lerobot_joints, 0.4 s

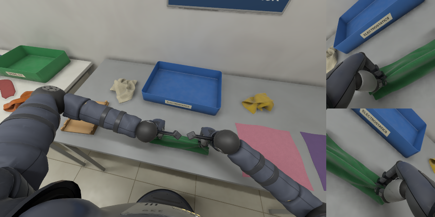R joints 20 37 -50 128 17 -90 60, 397 -117 55, -15 7 -99, 99 2 -15, 0, tips 15 40 123, 21 52 126, 4 50 125, -13 47 122, -28 49 110. L joints 69 36 -108 123 24 -77 103, 413 75 45, -7 -7 -100, -100 3 7, 0, tips 14 -38 126, 20 -50 125, 4 -47 125, -13 -47 122, -28 -49 110. Torso joints 787. Base. Head 10 52. Camera 124 13 641, 60 11 -79, 17 -98 0
{"right_j1.pos": 19.7, "right_j2.pos": 36.6, "right_j3.pos": -49.8, "right_j4.pos": 128.0, "right_j5.pos": 17.2, "right_j6.pos": -89.9, "right_j7.pos": 59.7, "right_grip.pos": 0, "right_thumb_x.pos": 15.4, "right_thumb_y.pos": 39.9, "right_thumb_z.pos": 123.4, "right_index_x.pos": 21.4, "right_index_y.pos": 51.9, "right_index_z.pos": 126.0, "right_middle_x.pos": 4.1, "right_middle_y.pos": 49.5, "right_middle_z.pos": 124.7, "right_ring_x.pos": -12.7, "right_ring_y.pos": 47.0, "right_ring_z.pos": 122.0, "right_little_x.pos": -28.0, "right_little_y.pos": 49.4, "right_little_z.pos": 109.6, "left_j1.pos": 69.2, "left_j2.pos": 36.0, "left_j3.pos": -108.1, "left_j4.pos": 123.5, "left_j5.pos": 24.0, "left_j6.pos": -76.5, "left_j7.pos": 102.8, "left_grip.pos": 0, "left_thumb_x.pos": 14.4, "left_thumb_y.pos": -38.4, "left_thumb_z.pos": 125.5, "left_index_x.pos": 20.1, "left_index_y.pos": -49.9, "left_index_z.pos": 125.3, "left_middle_x.pos": 3.6, "left_middle_y.pos": -46.9, "left_middle_z.pos": 125.4, "left_ring_x.pos": -12.6, "left_ring_y.pos": -47.5, "left_ring_z.pos": 122.0, "left_little_x.pos": -27.7, "left_little_y.pos": -49.5, "left_little_z.pos": 109.6, "t1.pos": 787.2, "forward.pos": 0.0, "left.pos": 0.0, "turn_left.pos": 0.0, "pan.pos": 10.0, "tilt.pos": 52.1}

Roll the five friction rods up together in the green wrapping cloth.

{"right_j1.pos": 18.9, "right_j2.pos": 36.7, "right_j3.pos": -50.1, "right_j4.pos": 129.7, "right_j5.pos": 18.0, "right_j6.pos": -92.0, "right_j7.pos": 60.1, "right_grip.pos": 0, "right_thumb_x.pos": 16.6, "right_thumb_y.pos": 54.7, "right_thumb_z.pos": 117.6, "right_index_x.pos": 20.1, "right_index_y.pos": 41.2, "right_index_z.pos": 121.9, "right_middle_x.pos": 4.4, "right_middle_y.pos": 46.3, "right_middle_z.pos": 123.1, "right_ring_x.pos": -12.7, "right_ring_y.pos": 47.5, "right_ring_z.pos": 121.8, "right_little_x.pos": -27.9, "right_little_y.pos": 49.4, "right_little_z.pos": 109.6, "left_j1.pos": 70.2, "left_j2.pos": 36.5, "left_j3.pos": -106.6, "left_j4.pos": 125.2, "left_j5.pos": 30.5, "left_j6.pos": -77.2, "left_j7.pos": 101.1, "left_grip.pos": 0, "left_thumb_x.pos": 17.0, "left_thumb_y.pos": -59.9, "left_thumb_z.pos": 117.4, "left_index_x.pos": 19.5, "left_index_y.pos": -38.5, "left_index_z.pos": 120.6, "left_middle_x.pos": 4.3, "left_middle_y.pos": -42.1, "left_middle_z.pos": 122.8, "left_ring_x.pos": -12.6, "left_ring_y.pos": -47.4, "left_ring_z.pos": 122.0, "left_little_x.pos": -27.6, "left_little_y.pos": -49.4, "left_little_z.pos": 109.6, "t1.pos": 787.2, "forward.pos": 0.1, "left.pos": 0.0, "turn_left.pos": 0.0, "pan.pos": 10.1, "tilt.pos": 52.1}
